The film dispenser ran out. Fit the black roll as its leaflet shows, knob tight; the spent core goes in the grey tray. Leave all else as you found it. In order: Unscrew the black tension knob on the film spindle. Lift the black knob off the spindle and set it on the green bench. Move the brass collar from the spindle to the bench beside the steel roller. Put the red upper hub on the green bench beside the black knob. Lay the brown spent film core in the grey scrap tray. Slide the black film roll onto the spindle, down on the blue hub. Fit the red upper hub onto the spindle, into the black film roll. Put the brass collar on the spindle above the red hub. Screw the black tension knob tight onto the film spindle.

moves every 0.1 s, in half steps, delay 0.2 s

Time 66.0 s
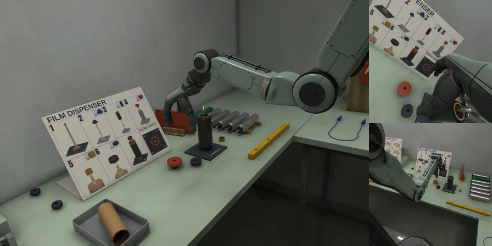C521 R489592480501600500425501566101t519496648i531616650m508616650r487549580e578547407

R475574476500516500500
R482558483502512501500
R488538490502508501500
R493516496
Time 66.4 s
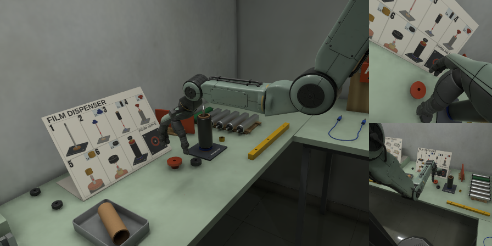C521 R482612473501600500435501576101t519496648i531616650m508616650r487549580e575547404

R498504499
hold
hold
R502510501t500503500i500498500m500499500
R502520501t500506500i500495500m500495500
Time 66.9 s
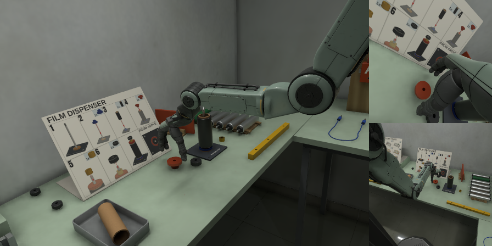C521 R480616472500600500437500578101t519496648i531616650m508616650r487549580e573547403

R500530500t500509500i500492500m500492500
R500534500t500510500i500490500m500490500
R501528498t500511500i500489500m500489500
R501518498t500511500i500489500m500489500
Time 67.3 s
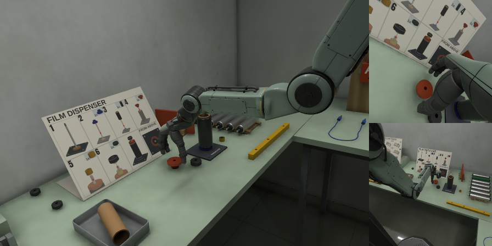C521 R480620472500600500437500578090t519502649i531610650m508612650r487549580e573546404

R500508500t500511500i500490500m500489500
Rt500510500i500490500m500489500
Rt500509500i500489500m500489500
Rt500509500i500489500m500489500
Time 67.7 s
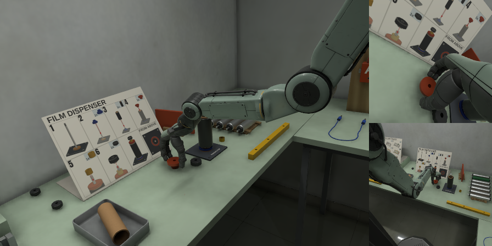C521 R480624472500600500437500578066t520514649i531598650m508599650r487549580e572546404

Rt500503500i499498500m500498499
Rt501517497i499495498m500494497r500500497
Rt502529493i498490497m500489495
Rt503531492i499486497m500486496r500500496
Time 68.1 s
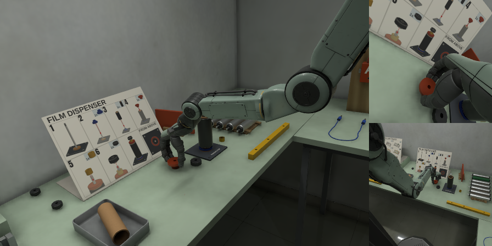C521 R480624472500600500437500578051t519519649i531588651m508589651r487549580e572546404

Rt502532492i498483497m500483495r500500497
Rr500500497
Rr500500497
Rr500501497
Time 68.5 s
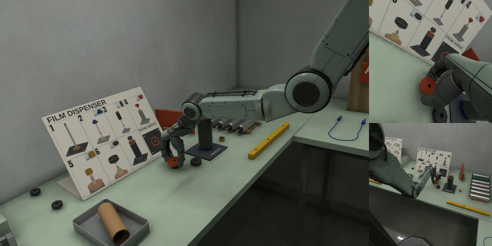C521 R480624472500600500437500578049t520522648i531590650m508591650r487549576e572546404

R500498500r500501497
R500484500
R502468501t503532492r500501497
R503446502
